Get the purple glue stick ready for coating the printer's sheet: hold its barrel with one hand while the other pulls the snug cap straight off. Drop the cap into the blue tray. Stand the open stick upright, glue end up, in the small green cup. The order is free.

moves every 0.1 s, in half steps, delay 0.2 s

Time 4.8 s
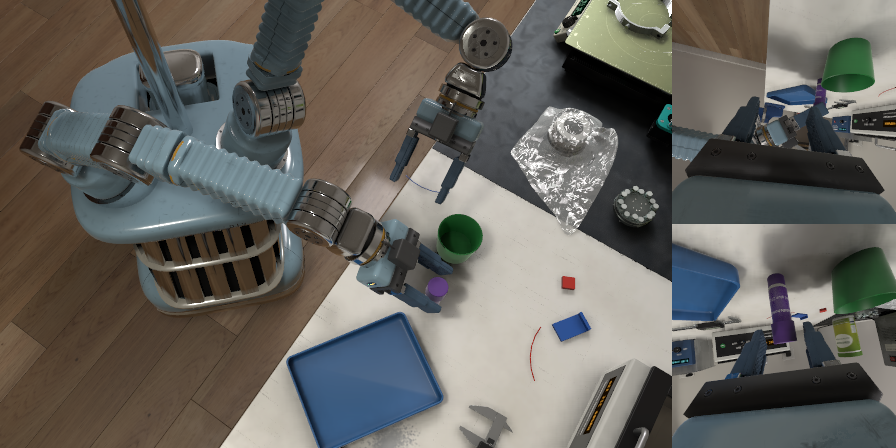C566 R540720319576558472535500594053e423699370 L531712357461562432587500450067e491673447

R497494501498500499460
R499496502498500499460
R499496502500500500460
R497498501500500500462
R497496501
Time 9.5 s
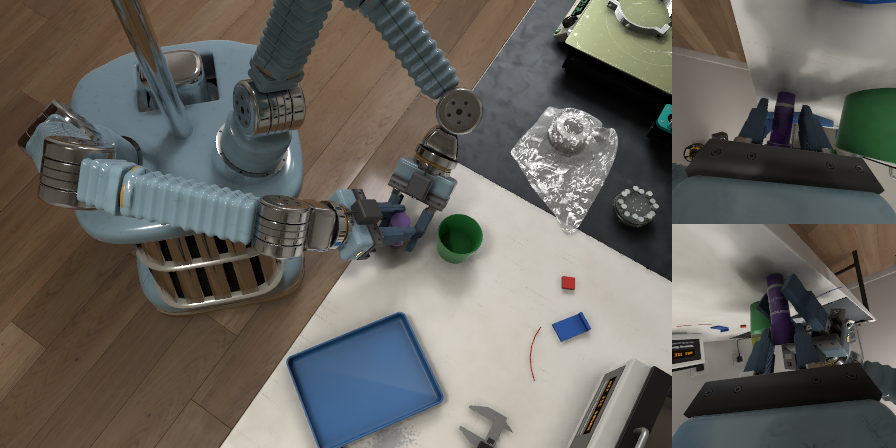C566 R527720347578557527467500594030e406695357 L524734345460562432586500450031e495673441

hold
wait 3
R497492501
R497484501
R497476501
R497468501500500500500
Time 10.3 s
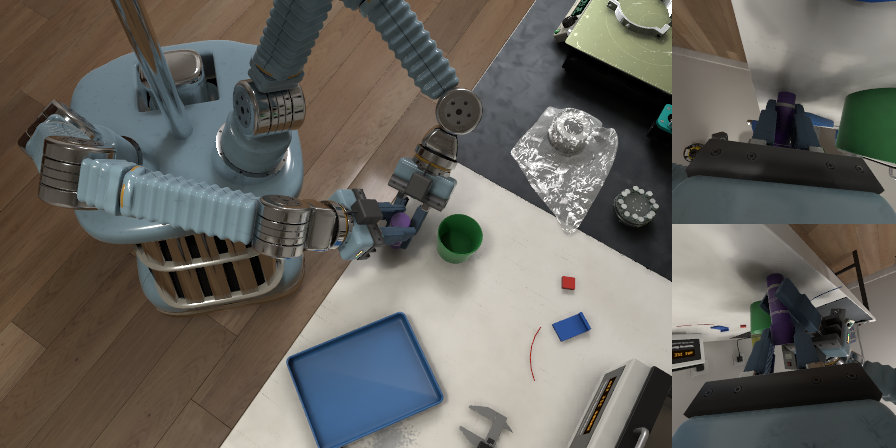C566 R527720347578557527467500594030e406695357 L524734345460562432587500450024e495673441

R497462501
R496456500
R497474501
R497478501
R499484502
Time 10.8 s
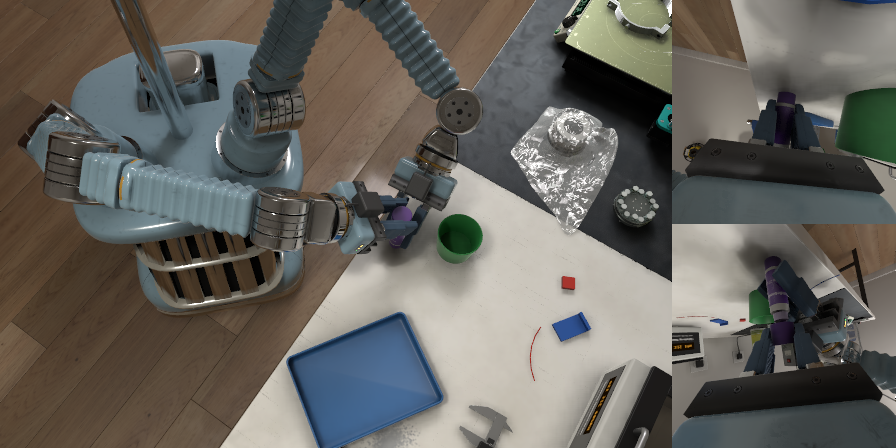C566 R527713347577557527467500594030e408695359 L524734345460562432586500450024e495673440

R499488502
hold
hold
hold
R493500492500502500500 L497496501498500499513
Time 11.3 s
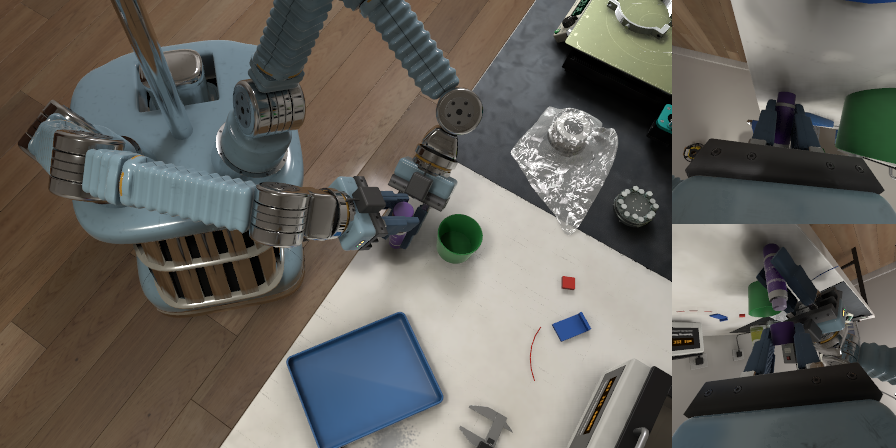C566 R528711347577557527467500594030e409695359 L524734345460562432586500450024e495673441

R490504476500506500500
R483512452501512503500
R477520430500518504500 L499496502
R472526411500524504500 L499486502
R468530405498526503500 L499474502500502500500
R469530400498528503500 L499462502
